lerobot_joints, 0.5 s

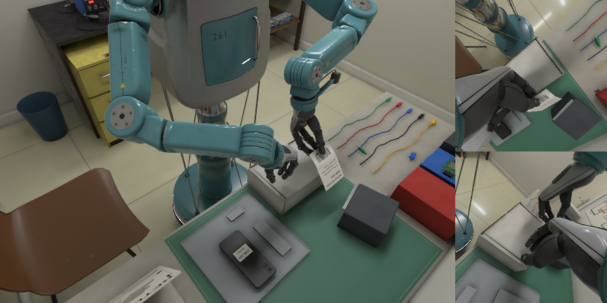R joints 51 31 -52 85 82 -73 -53, 472 -113 132, 0 0 -100, 1 100 0, 17, tips 15 30 125, 21 63 125, 4 63 125. L joints 79 8 -92 88 62 -84 -92, 495 10 171, 77 8 -63, 63 7 78, 0, tips 15 -40 124, 21 -50 125, 4 -53 124. Torso joints 384. Base. Camera 783 -514 749, -55 41 -73, 61 80 0
{"right_j1.pos": 51.2, "right_j2.pos": 31.1, "right_j3.pos": -52.5, "right_j4.pos": 84.9, "right_j5.pos": 82.0, "right_j6.pos": -72.8, "right_j7.pos": -53.0, "right_grip.pos": 18, "right_thumb_x.pos": 15.1, "right_thumb_y.pos": 30.4, "right_thumb_z.pos": 124.6, "right_index_x.pos": 20.9, "right_index_y.pos": 62.9, "right_index_z.pos": 125.0, "right_middle_x.pos": 4.2, "right_middle_y.pos": 62.6, "right_middle_z.pos": 125.0, "left_j1.pos": 79.5, "left_j2.pos": 8.2, "left_j3.pos": -92.3, "left_j4.pos": 87.8, "left_j5.pos": 61.7, "left_j6.pos": -84.3, "left_j7.pos": -92.1, "left_grip.pos": 0, "left_thumb_x.pos": 15.3, "left_thumb_y.pos": -39.5, "left_thumb_z.pos": 124.3, "left_index_x.pos": 21.2, "left_index_y.pos": -49.9, "left_index_z.pos": 125.1, "left_middle_x.pos": 3.9, "left_middle_y.pos": -52.7, "left_middle_z.pos": 124.0, "t1.pos": 384.3, "forward.pos": 0.0, "left.pos": 0.0, "turn_left.pos": 0.0}

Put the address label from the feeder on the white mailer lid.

{"right_j1.pos": 51.2, "right_j2.pos": 31.0, "right_j3.pos": -52.5, "right_j4.pos": 84.8, "right_j5.pos": 82.0, "right_j6.pos": -72.8, "right_j7.pos": -53.0, "right_grip.pos": 18, "right_thumb_x.pos": 15.3, "right_thumb_y.pos": 30.3, "right_thumb_z.pos": 124.5, "right_index_x.pos": 20.9, "right_index_y.pos": 63.0, "right_index_z.pos": 125.0, "right_middle_x.pos": 4.2, "right_middle_y.pos": 62.1, "right_middle_z.pos": 125.4, "left_j1.pos": 77.8, "left_j2.pos": 8.9, "left_j3.pos": -95.1, "left_j4.pos": 103.6, "left_j5.pos": 57.7, "left_j6.pos": -88.6, "left_j7.pos": -82.6, "left_grip.pos": 0, "left_thumb_x.pos": 16.4, "left_thumb_y.pos": -49.2, "left_thumb_z.pos": 120.5, "left_index_x.pos": 20.5, "left_index_y.pos": -43.8, "left_index_z.pos": 122.7, "left_middle_x.pos": 4.1, "left_middle_y.pos": -51.4, "left_middle_z.pos": 123.5, "t1.pos": 384.4, "forward.pos": 0.0, "left.pos": 0.0, "turn_left.pos": 0.0}
